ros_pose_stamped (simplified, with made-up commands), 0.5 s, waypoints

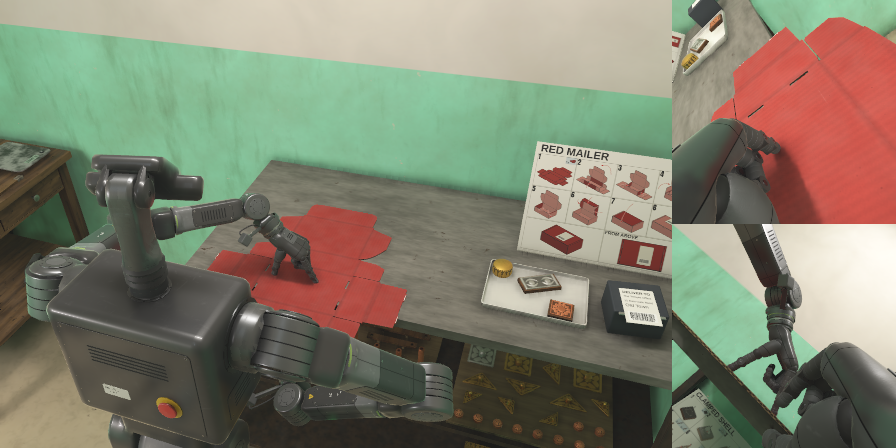R 347 -67 846, 84 22 -49, 40 35 85, 12, tips 15 28 124, 15 66 125, 7 44 74, -10 40 66, -22 39 60. L 530 -6 853, 0 0 -100, -3 100 0, 71, tips 15 12 123, 15 -104 124, 6 -44 75, -10 -40 66, -22 -39 60. Base. Camera -594 -537 1944, 75 28 -60, 33 -95 -3
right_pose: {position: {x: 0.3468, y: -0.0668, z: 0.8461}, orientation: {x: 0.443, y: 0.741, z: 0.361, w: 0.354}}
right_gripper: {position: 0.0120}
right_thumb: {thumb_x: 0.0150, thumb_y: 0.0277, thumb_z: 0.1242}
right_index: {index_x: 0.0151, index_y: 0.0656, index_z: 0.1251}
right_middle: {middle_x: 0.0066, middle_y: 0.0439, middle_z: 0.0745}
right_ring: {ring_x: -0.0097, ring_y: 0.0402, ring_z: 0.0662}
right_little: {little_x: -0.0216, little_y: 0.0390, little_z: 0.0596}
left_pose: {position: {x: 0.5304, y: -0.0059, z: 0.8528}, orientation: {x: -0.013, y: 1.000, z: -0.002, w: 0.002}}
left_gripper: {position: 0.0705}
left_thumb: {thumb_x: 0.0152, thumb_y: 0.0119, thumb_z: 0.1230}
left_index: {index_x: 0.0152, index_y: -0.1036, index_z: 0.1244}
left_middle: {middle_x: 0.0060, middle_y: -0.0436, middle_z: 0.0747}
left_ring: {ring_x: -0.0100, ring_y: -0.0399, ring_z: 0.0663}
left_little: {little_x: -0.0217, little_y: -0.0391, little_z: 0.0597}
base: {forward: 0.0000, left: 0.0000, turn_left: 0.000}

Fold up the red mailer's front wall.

right_pose: {position: {x: 0.3743, y: -0.0664, z: 0.8489}, orientation: {x: 0.445, y: 0.741, z: 0.359, w: 0.353}}
right_gripper: {position: 0.0119}
right_thumb: {thumb_x: 0.0149, thumb_y: 0.0276, thumb_z: 0.1243}
right_index: {index_x: 0.0144, index_y: 0.0659, index_z: 0.1253}
right_middle: {middle_x: 0.0065, middle_y: 0.0437, middle_z: 0.0749}
right_ring: {ring_x: -0.0098, ring_y: 0.0402, ring_z: 0.0665}
right_little: {little_x: -0.0214, little_y: 0.0391, little_z: 0.0595}
left_pose: {position: {x: 0.5297, y: -0.0036, z: 0.8421}, orientation: {x: -0.013, y: 1.000, z: 0.000, w: 0.000}}
left_gripper: {position: 0.0555}
left_thumb: {thumb_x: 0.0141, thumb_y: 0.0056, thumb_z: 0.1252}
left_index: {index_x: 0.0148, index_y: -0.1038, index_z: 0.1244}
left_middle: {middle_x: 0.0060, middle_y: -0.0436, middle_z: 0.0748}
left_ring: {ring_x: -0.0101, ring_y: -0.0399, ring_z: 0.0664}
left_little: {little_x: -0.0214, little_y: -0.0391, little_z: 0.0596}
base: {forward: 0.0000, left: 0.0001, turn_left: 0.000}
